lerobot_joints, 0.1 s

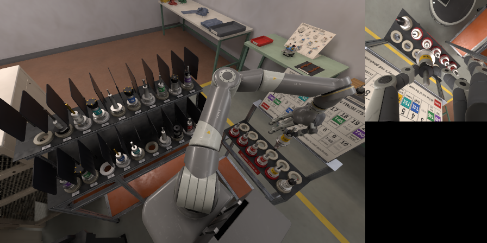R joints 53 73 -90 90 -71 -109 44, -39 -592 1212, 0 -1 -100, 88 48 0, 27, tips 0 -27 176, 30 94 176, 0 24 179, -30 94 176. Torso joints 979. Base. Head -40 52. Camera -3 106 1842, 47 -40 -79, -64 -77 0
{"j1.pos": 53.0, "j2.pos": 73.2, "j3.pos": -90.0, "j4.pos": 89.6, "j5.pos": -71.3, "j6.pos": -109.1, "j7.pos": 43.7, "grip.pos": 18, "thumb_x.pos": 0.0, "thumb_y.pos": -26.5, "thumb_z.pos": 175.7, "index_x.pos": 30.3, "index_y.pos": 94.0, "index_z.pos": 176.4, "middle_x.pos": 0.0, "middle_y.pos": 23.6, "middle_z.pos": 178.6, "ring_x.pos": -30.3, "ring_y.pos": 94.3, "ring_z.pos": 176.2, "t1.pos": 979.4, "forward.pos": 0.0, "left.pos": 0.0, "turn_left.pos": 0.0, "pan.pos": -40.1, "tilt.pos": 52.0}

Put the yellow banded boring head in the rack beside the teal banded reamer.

{"j1.pos": 44.8, "j2.pos": 74.3, "j3.pos": -94.9, "j4.pos": 101.6, "j5.pos": -70.1, "j6.pos": -111.7, "j7.pos": 28.4, "grip.pos": 8, "thumb_x.pos": 0.0, "thumb_y.pos": 0.0, "thumb_z.pos": 164.9, "index_x.pos": 30.3, "index_y.pos": 94.1, "index_z.pos": 176.3, "middle_x.pos": 0.0, "middle_y.pos": -17.3, "middle_z.pos": 157.3, "ring_x.pos": -30.3, "ring_y.pos": 94.2, "ring_z.pos": 176.2, "t1.pos": 979.2, "forward.pos": 0.0, "left.pos": 0.0, "turn_left.pos": 0.0, "pan.pos": -40.1, "tilt.pos": 52.0}
